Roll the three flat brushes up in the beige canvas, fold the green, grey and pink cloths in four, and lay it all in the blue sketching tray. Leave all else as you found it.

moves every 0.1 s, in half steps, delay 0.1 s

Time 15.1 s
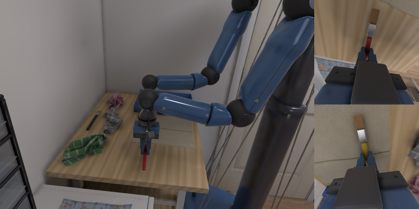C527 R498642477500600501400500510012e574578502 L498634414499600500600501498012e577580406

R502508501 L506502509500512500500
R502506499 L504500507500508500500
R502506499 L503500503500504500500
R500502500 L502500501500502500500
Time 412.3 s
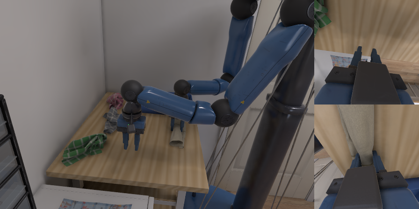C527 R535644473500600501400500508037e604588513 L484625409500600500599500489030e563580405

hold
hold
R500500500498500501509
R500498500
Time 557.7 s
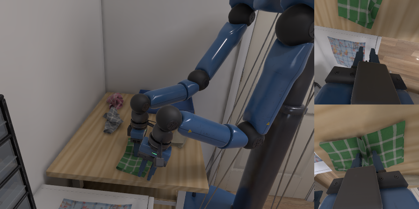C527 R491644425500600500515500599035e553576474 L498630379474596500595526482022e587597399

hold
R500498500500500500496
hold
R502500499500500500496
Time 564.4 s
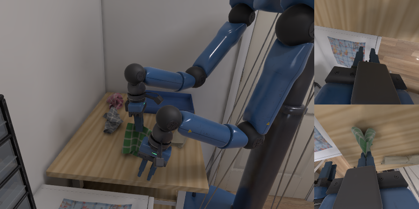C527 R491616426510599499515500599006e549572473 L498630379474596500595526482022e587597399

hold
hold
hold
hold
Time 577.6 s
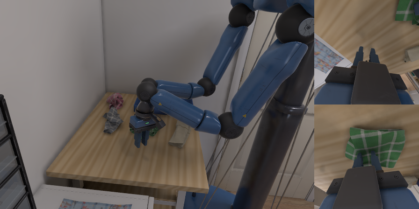C527 R497643467500600500518500598027e570592498 L493630420494600500582505557022e572594408

R500500500500500500509
R500498500
hold
hold
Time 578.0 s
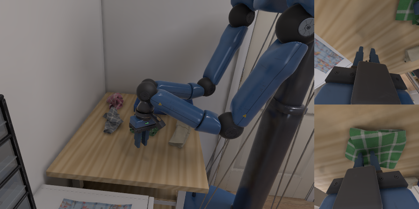C527 R497643466500600500518500598026e570592498 L493630420494600500582505557022e572594408

hold
R500502500
R501506502
R501506502
R501504502
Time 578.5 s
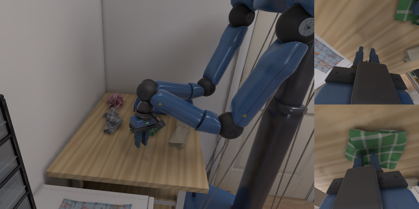C527 R497644467500600500518500598026e570592498 L493630420494600500582505557022e572594408

R501504502
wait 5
R502502501
hold
hold
R501502502500500500496
R501502504
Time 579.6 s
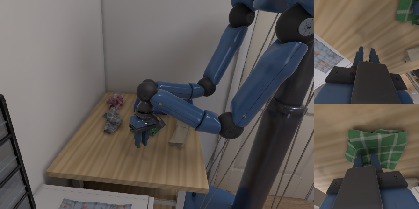C527 R497644467500600500518500598026e570592498 L493630420494600500582505557022e572594408

R501502504502500499496
R501504504
R501504504
R502504506500500500496
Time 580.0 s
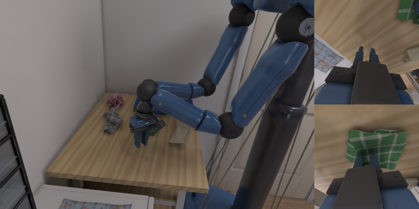C527 R497644467500600500518500598022e570592498 L493630420493600500582505557022e572594408

R502504506
R503504505502500499496
R503504505
R502506506
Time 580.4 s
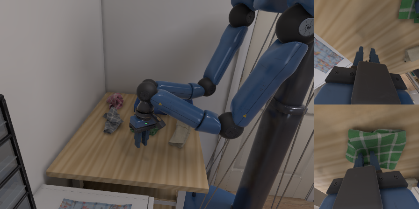C527 R497644468500600500518500598022e571593499 L493630420493600500582505557022e572594408

R502506506500500500496
R503506505
R503506505502500499496
R502506506
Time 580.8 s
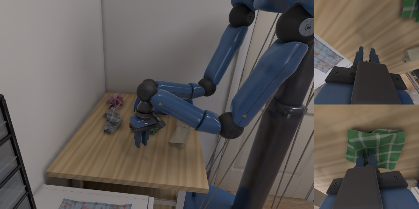C527 R497644468499600499518501598015e571593499 L493630420493600500582505557022e572594408

R502506506499500498497
hold
R503504503502500499497
hold
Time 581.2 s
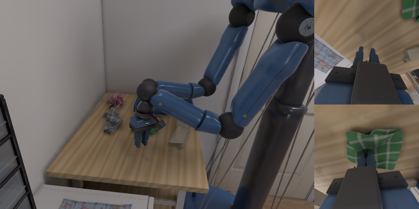C527 R497644469500600499518501598007e571593499 L493630420493600500582505557022e572594408

R502506501
hold
R502506501500500500497
hold
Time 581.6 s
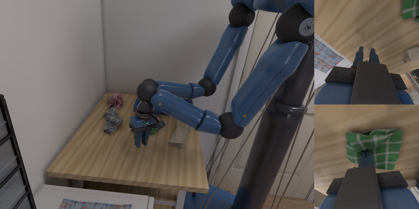C527 R497644469499600500518500598002e571593499 L493630420493600500582505557022e572594408

R502504501
R502504501499500498505
R502506501
hold
hold
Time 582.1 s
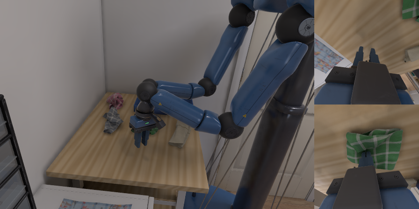C527 R497644469500600499518501598002e571593499 L493630420493600500582505557022e572594408

hold
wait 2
R503496503499494498500 L499500502
R503488505496488499500 L500500506500498500500
R502480506492486500500 L500502508500496500500
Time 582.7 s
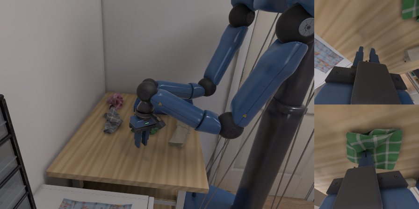C527 R498644469500600499517501599002e571593499 L493630421493600500582505557022e572594408

R500476508490484501500 L501502510500496500500
R499478511490482501500 L501502512499496498500
R500484515490480501500 L501502512501494498500
R496486518488478503500 L501504512
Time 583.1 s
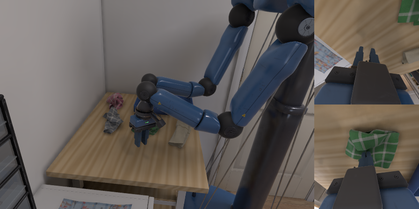C527 R498639471500600492504508600002e572593501 L492630423494600500580505559022e571594409

R493488522486476504500 L500504515500496500500
R494488524486476504500 L502504514499494498500
R494488526486476504500 L502502514499494498500
R494488526486476504500 L499502513501494498500
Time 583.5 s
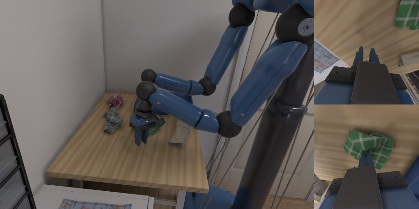C527 R496636476500598482487517598002e573594504 L493631426495600500578504563022e571593409

R494490526488476503500 L499502513
R493492522490480503500 L501502510500496500500
R495494520490484503500 L502502508500496500500
R498494515492488502500 L501502504
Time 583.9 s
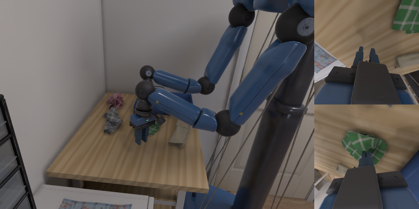C527 R495634481502596473470526592002e572594507 L492632428496600500575503566022e570593410

R498496509496492501500 L501502504500498500500
L501500502
R500500500500498500500
hold
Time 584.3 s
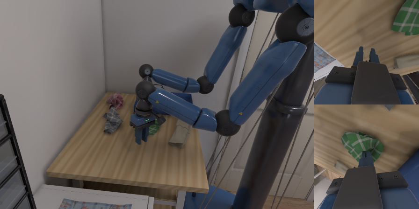C527 R494633484503595470464529589002e571593508 L493632429496600500574503567022e570593411

hold
hold
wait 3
L497504521499498498500
L493510545499494498503
